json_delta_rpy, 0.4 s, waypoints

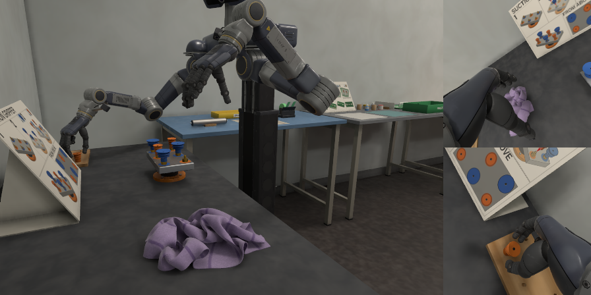R 644 -157 911, 0 0 -100, 92 39 0, 44, tips 15 17 124, 24 77 126, 7 76 125, -10 40 66, -22 39 59. L 401 432 1141, 0 0 -100, -100 0 0, 96, tips 15 12 123, 21 -106 124, 4 -106 125, -13 -107 122, -28 -104 102. Base. Camera 783 1092 1213, -52 -82 -25, -84 54 0

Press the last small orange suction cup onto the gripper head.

{"right": {"position": {"x": 0.5, "y": -0.1, "z": -10.7}, "rotation": {"roll": -0.1, "pitch": -0.1, "yaw": 0.0}, "grip": 0.47, "thumb": {"thumb_x": -0.1, "thumb_y": -0.5, "thumb_z": 0.0}, "index": {"index_x": 0.0, "index_y": 0.1, "index_z": 0.0}, "middle": {"middle_x": 0.0, "middle_y": -0.1, "middle_z": 0.0}, "ring": {"ring_x": 0.0, "ring_y": 0.0, "ring_z": 0.2}, "little": {"little_x": 0.2, "little_y": 0.0, "little_z": 0.0}}, "left": {"position": {"x": 0.0, "y": 0.1, "z": -0.5}}, "base": {"forward": 0.1, "left": -0.2, "turn_left": 0.0}}
